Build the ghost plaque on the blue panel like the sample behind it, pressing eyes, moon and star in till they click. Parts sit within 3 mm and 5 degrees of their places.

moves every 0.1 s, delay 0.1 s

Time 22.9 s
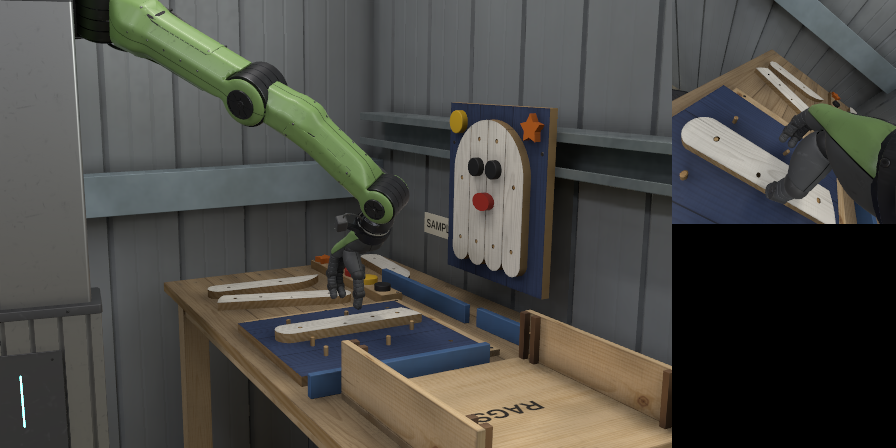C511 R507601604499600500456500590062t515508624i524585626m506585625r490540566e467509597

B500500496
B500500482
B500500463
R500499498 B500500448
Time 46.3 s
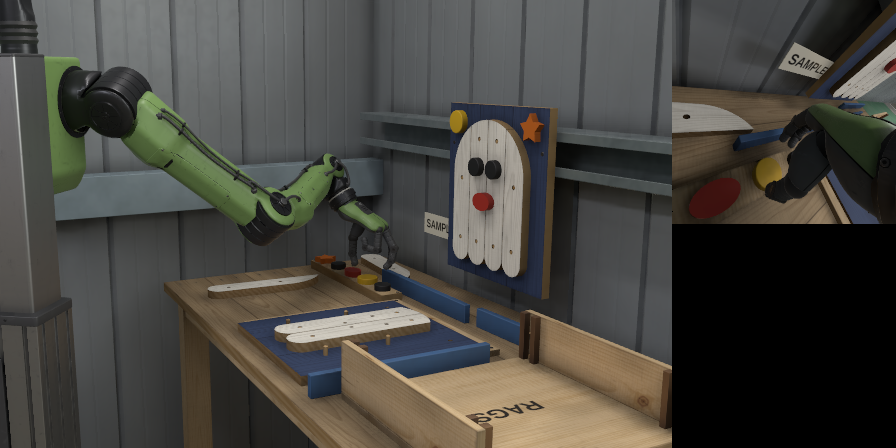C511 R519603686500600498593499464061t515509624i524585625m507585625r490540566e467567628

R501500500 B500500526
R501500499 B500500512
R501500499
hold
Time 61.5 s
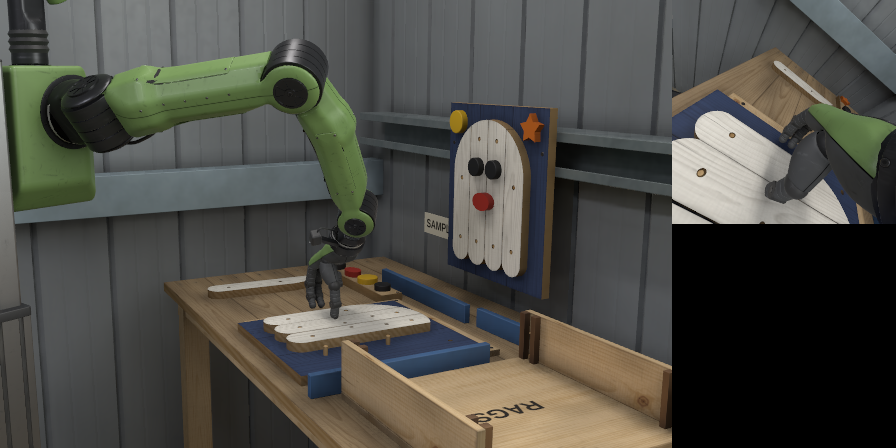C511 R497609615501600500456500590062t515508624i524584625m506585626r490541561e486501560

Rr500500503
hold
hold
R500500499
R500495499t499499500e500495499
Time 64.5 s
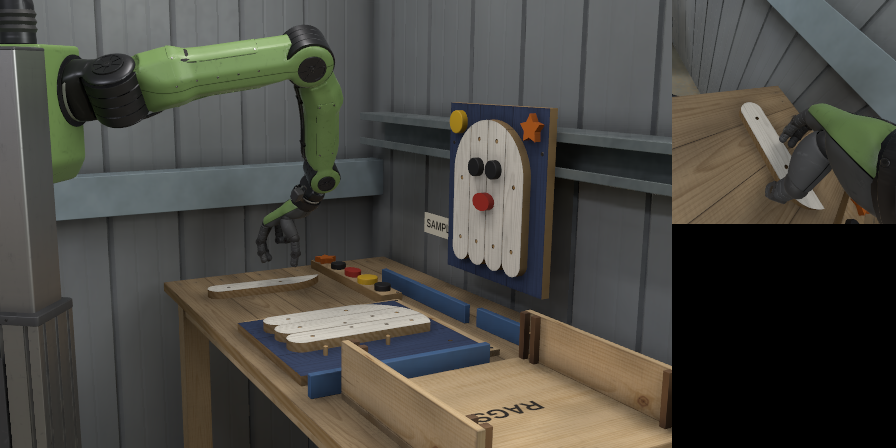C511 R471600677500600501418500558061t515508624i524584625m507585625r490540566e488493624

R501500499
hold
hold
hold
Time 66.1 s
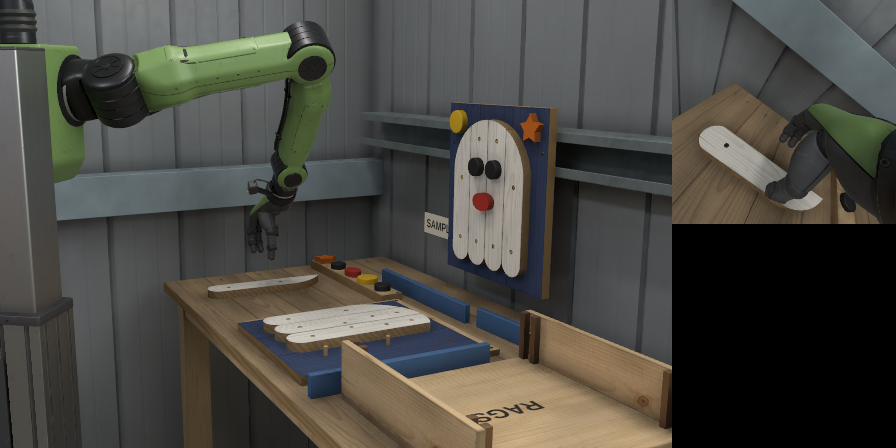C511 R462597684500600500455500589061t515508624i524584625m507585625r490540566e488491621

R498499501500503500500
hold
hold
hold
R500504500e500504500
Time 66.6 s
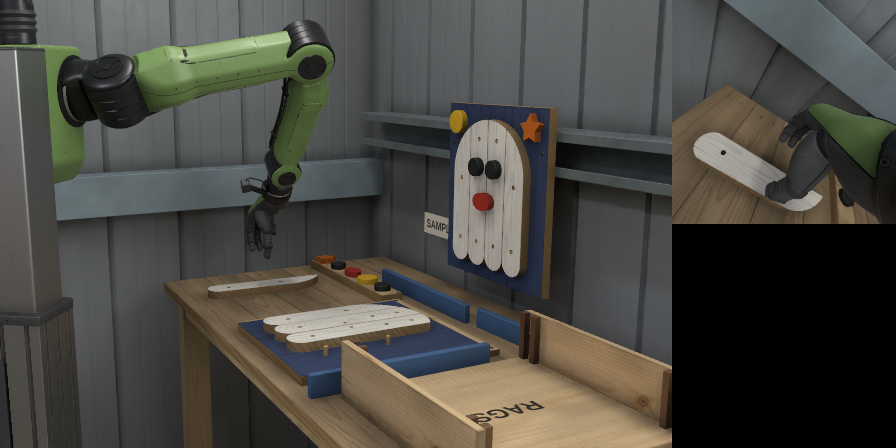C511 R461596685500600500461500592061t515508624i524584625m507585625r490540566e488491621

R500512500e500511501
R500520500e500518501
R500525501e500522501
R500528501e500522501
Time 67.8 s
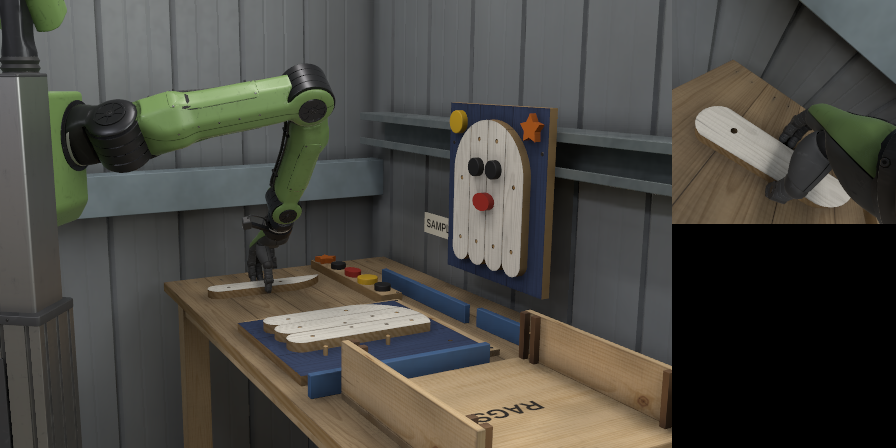C511 R461616685500600500460500592061t515508624i524584625m507585625r490540566e488510622

hold
Rt500506500i500495500m500495500
hold
Ri500495500
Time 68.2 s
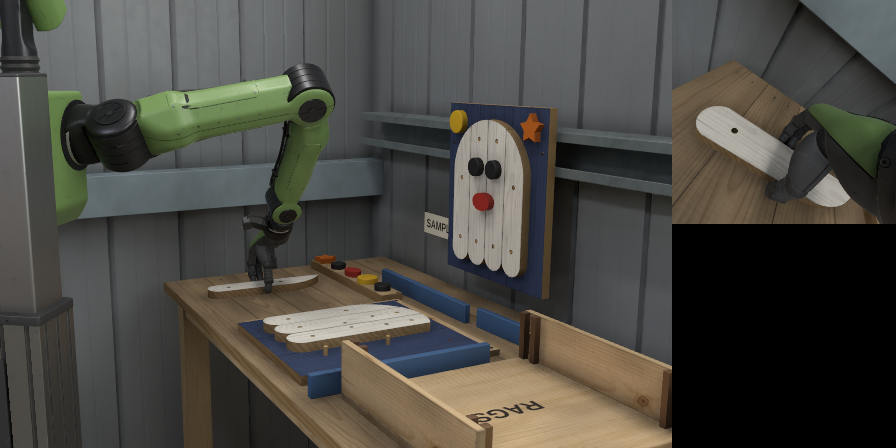C511 R461616685500600500460500592060t515509624i524584625m507584625r490540566e488510621

Rt500504500i500495500m500496500
Rt500499500i500495500m500496500
Ri499500500m500496500
Rt500503500i499499500m499500500
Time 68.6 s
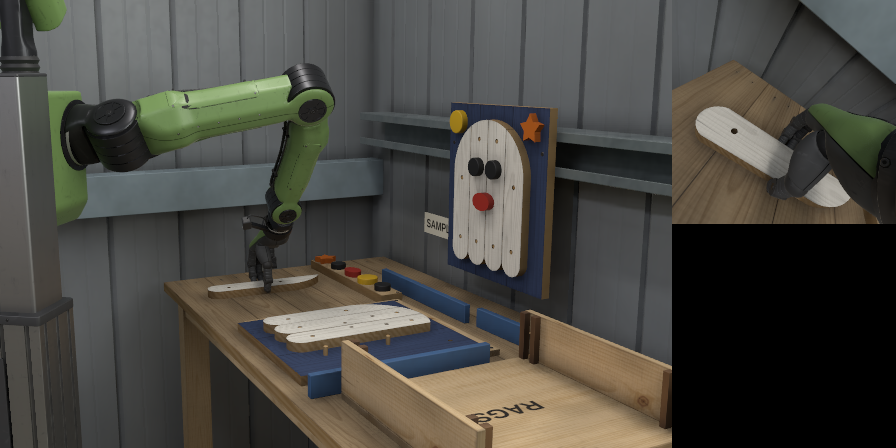C511 R461616685500600500460500592051t515512624i524578625m507578625r490540566e488510621

Rt501510500i499498500m499500500r500500498
Rt501512499i500496500m500499500r500500497
Ri500495499m500497499
Ri500494499m500495499r500500497
Rt500508499r500500497
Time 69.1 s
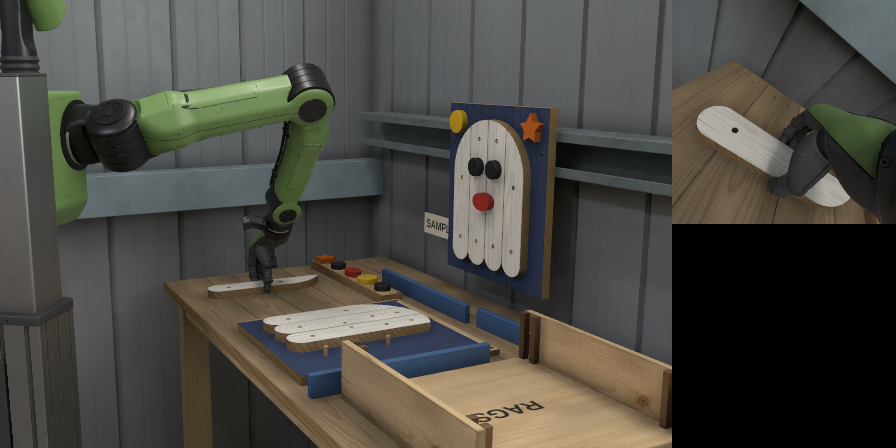C511 R461616685500600500460500592049t515515624i524579625m506579625r490540563e488510621

hold
R500498499r500500497
R500492499e500492500
R500484500r500501497e500484500
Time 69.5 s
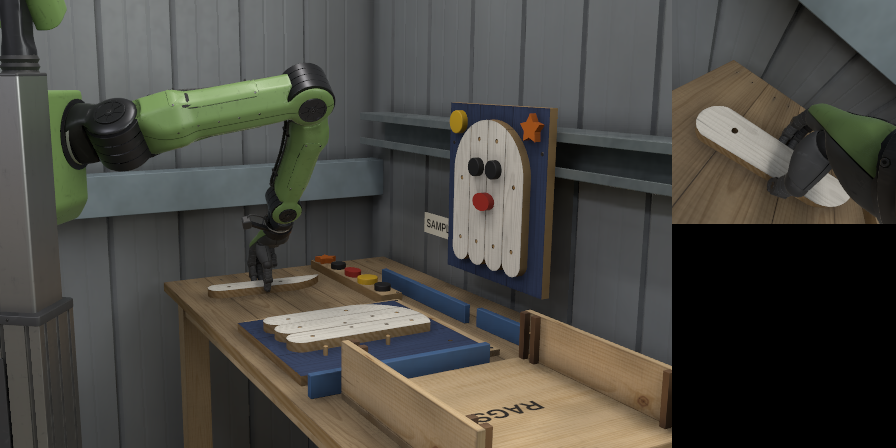C511 R461615685500600500460500592049t515514624i524578625m506578625r490540560e488510621

R499478500e500479500
R499475500e500478500
R500477499r500501499e500478500
R500484499e500483500
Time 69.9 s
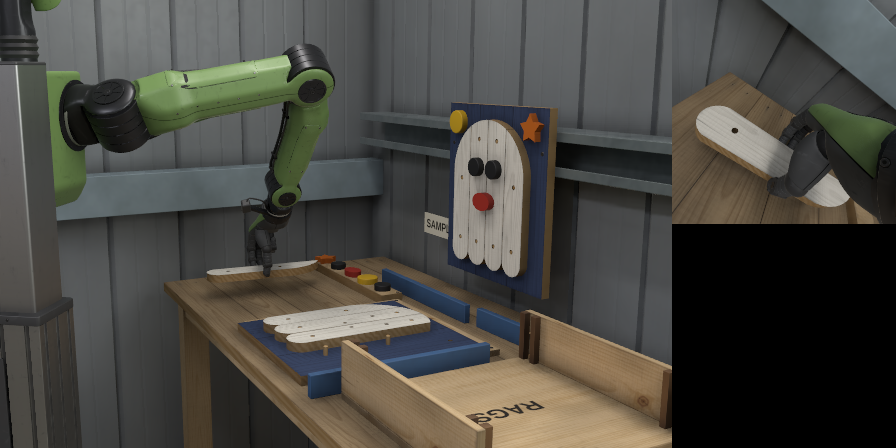C511 R461605685500600500460500592049t515514624i524578625m506578625r490541557e488501621

R500493499
Rr500501499
hold
hold
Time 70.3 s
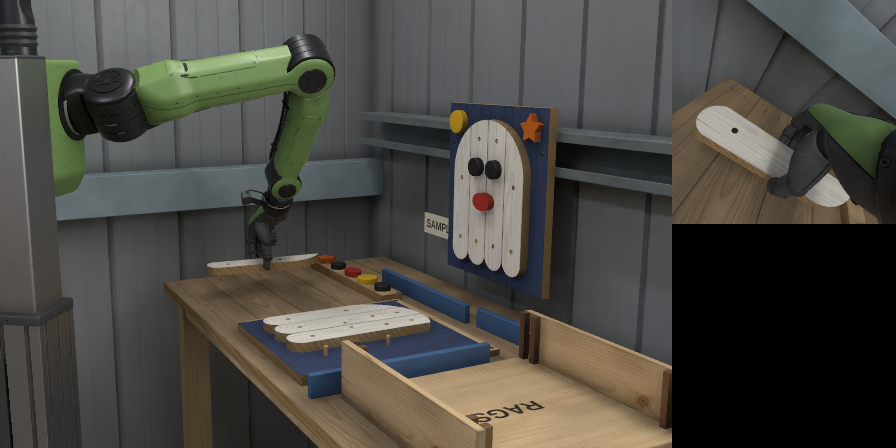C511 R461603684500600500460500592049t515514624i524578625m506578625r490542556e488497621

hold
B500500497
B500500488
B500500474
B500500461
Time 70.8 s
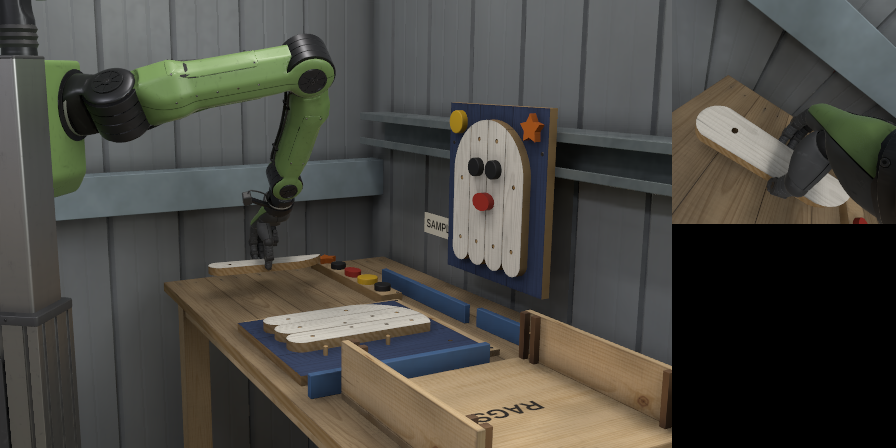C511 R463603682500600500463500593049t515514624i524578625m506578625r490543556e489497619

R501500499 B500500450
B500500440
B500500433
B500500428
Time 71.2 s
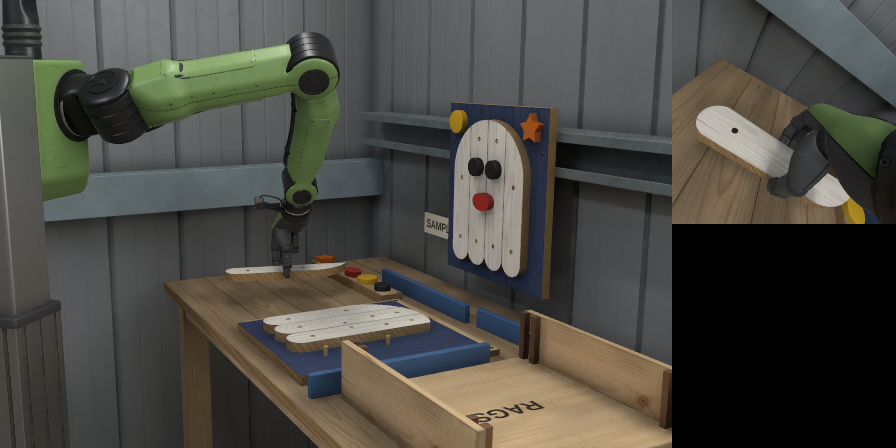C511 R476603665500600500478500598049t515514624i524578625m506578625r490543556e491497601

B500500427
B500500427
B500500430
B500500435
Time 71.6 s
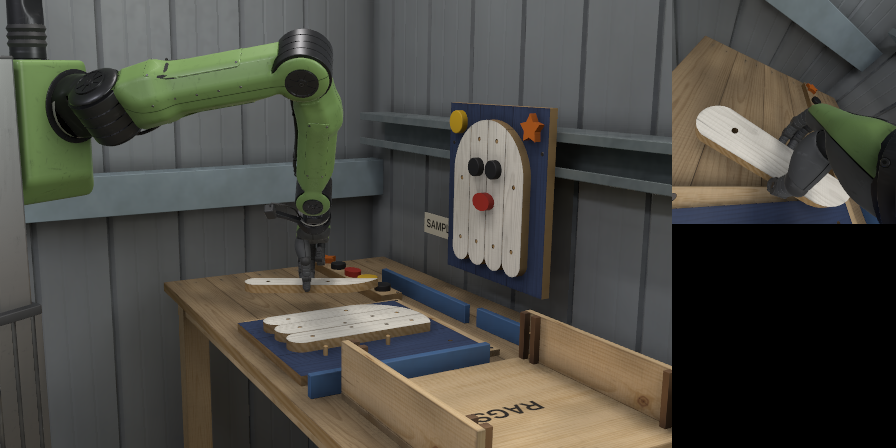C511 R488603637500600500500500600049t515514624i524578625m506578625r490543556e489497572

B500500443
B500500453
B500500464
B500500477
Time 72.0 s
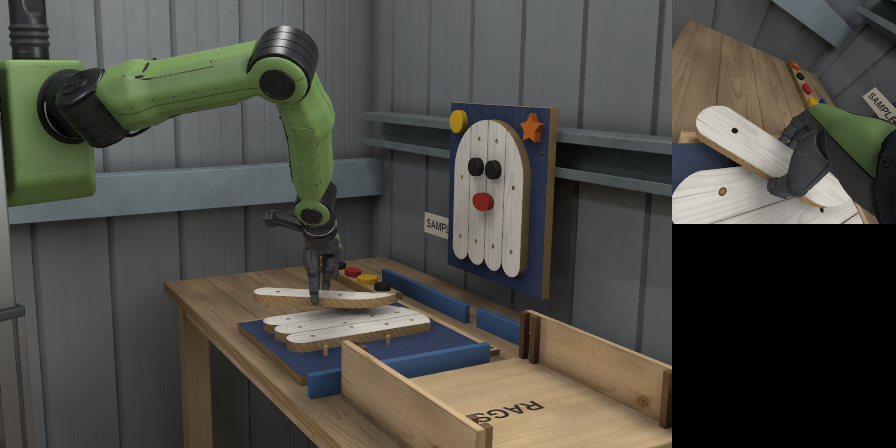C511 R493603616500600500517500599049t515514624i524578625m506578625r490543556e483497550

B500500490
R499499502
hold
hold
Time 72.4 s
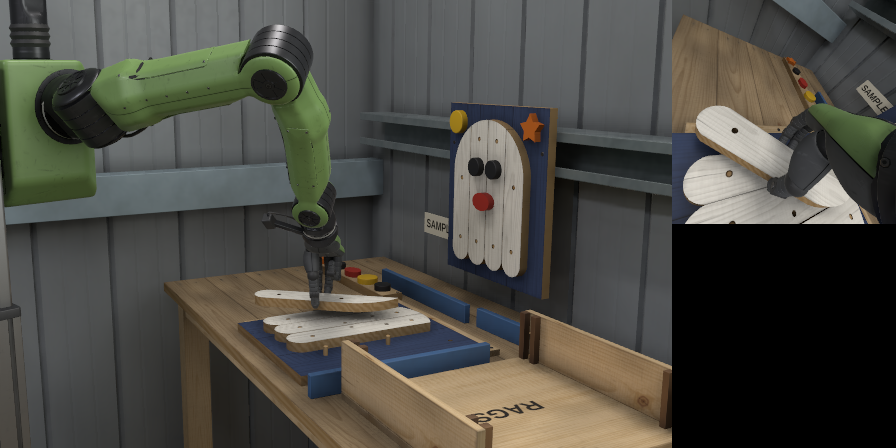C511 R494602612500600500520500598049t515514624i524578625m506578625r490543556e480497544

R500500500
hold
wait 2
R504499499500497500500
R508498497500494499500
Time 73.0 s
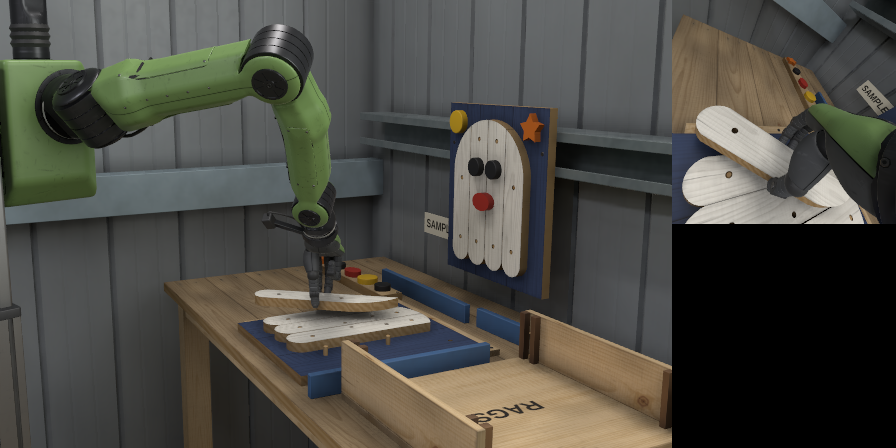C511 R494603612500600500520500598049t515514624i524578625m506578625r490543556e481497545

R512498494500490499500
R516498491501487500500
R520499486501485500500
R521498480501484500500
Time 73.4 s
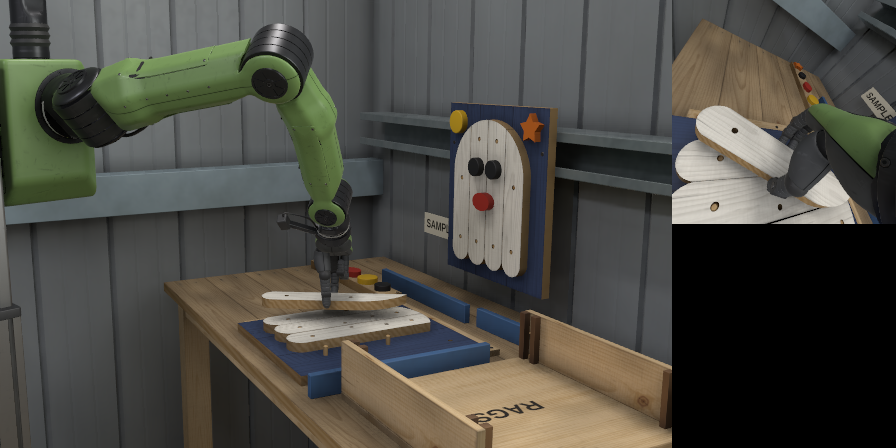C511 R499602610500600501505499600049t515514624i524578625m506578625r490543556e481497545

R521498474500483501500
R520497469500483501500
R519498465500483501500
R517501461500484501500
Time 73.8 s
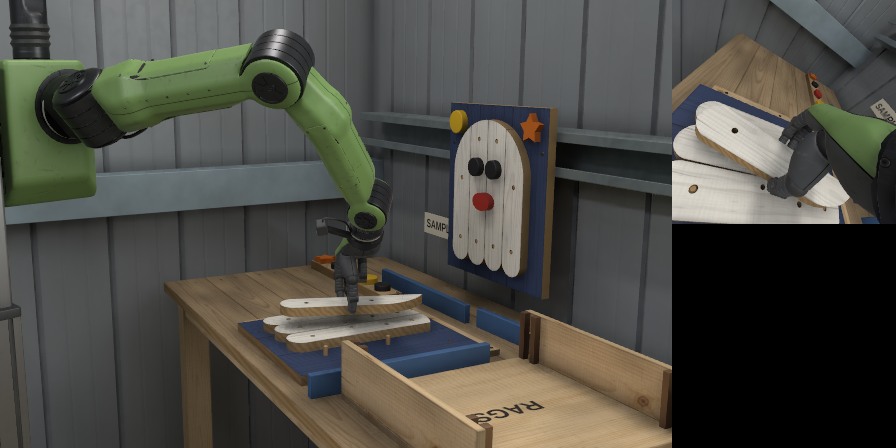C511 R509601599499600502480498598049t515514624i524578625m506578625r490543556e481499544

R513505462499486500500
R508508467498489499500i499494499m501496499
R503509476498493498500
R500507484499496498500
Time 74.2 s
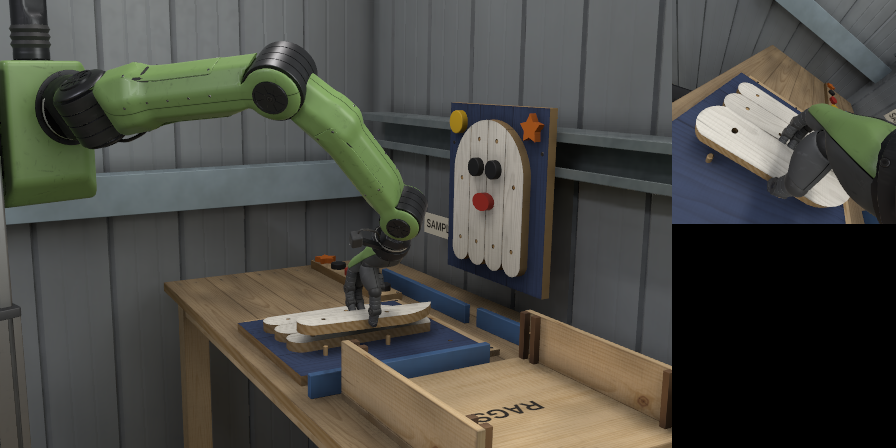C511 R514603582499600501460498592049t515514624i524578625m506578625r490543556e482503544

R500503492
hold
hold
hold
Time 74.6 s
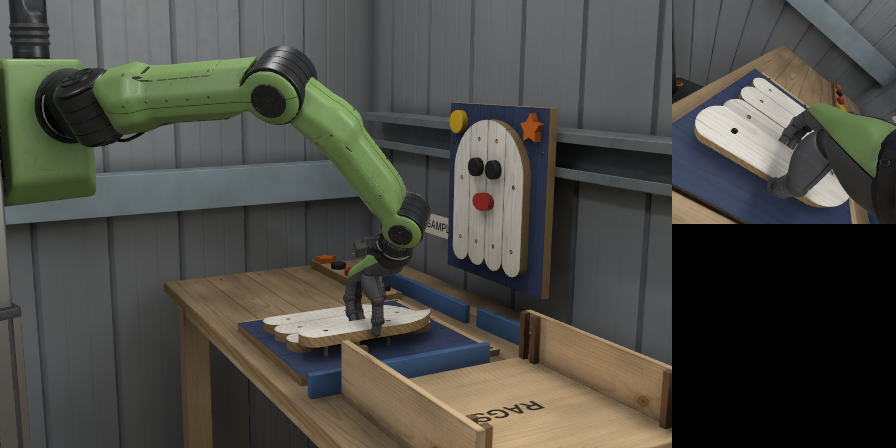C511 R515605578501600501456500590049t515514624i523578625m507578625r490543556e481504544

R500500501
hold
hold
R500501501500500500500
R500502501
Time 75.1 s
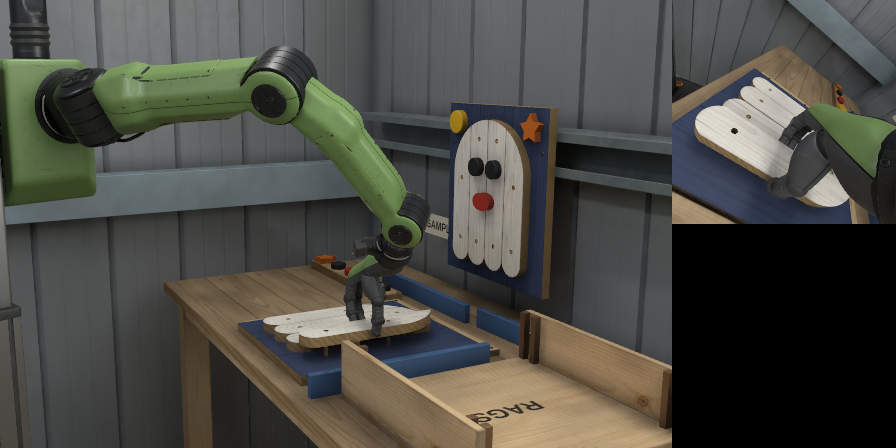C511 R515605578501600500457500590049t515514624i523578625m507578625r490543556e481504544

hold
hold
hold
R499503500
R500507500e500507499
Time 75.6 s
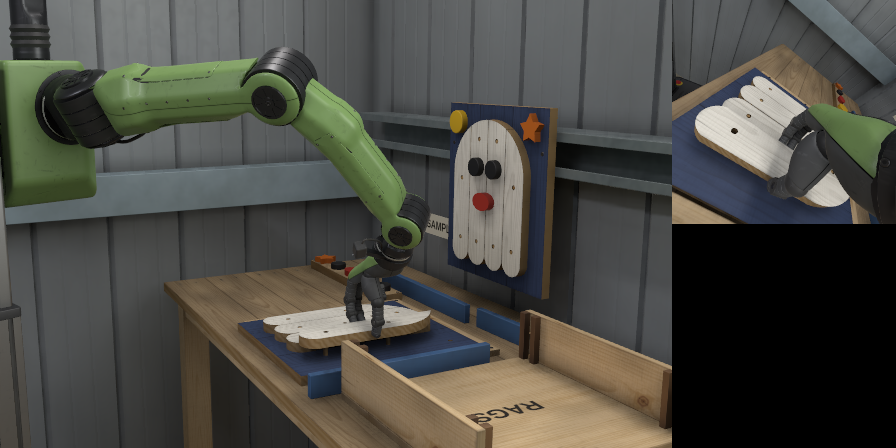C511 R515605578501600500457500590049t515514624i523578625m507578625r490543556e482505544

R500508500e500508500
hold
hold
Rt501509499i499496500
